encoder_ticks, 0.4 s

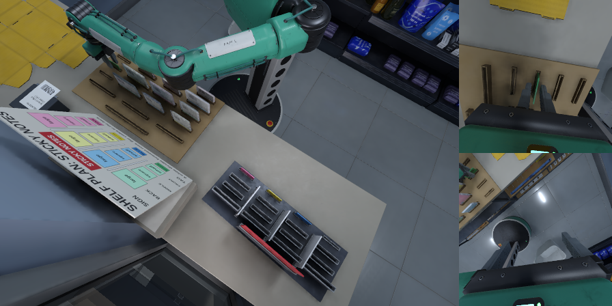R joints 153 82 -118 119 -65 115 -139, 378 -441 339, 0 1 -100, 0 -100 -1, 110. L joints 80 -10 -86 55 79 -89 0, 633 -167 38, 0 0 -100, -90 -43 0, 19. Torso joints 582. Base. Camera 591 595 795, -23 -24 -94, -86 51 8
3785,2979,707,3406,1313,3358,469,110,2964,1937,1068,2679,2950,1036,2053,19,582,0,0,2048

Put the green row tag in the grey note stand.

3785,2979,707,3406,1313,3358,469,110,2964,1936,1068,2676,2950,1035,2051,0,582,0,0,2048
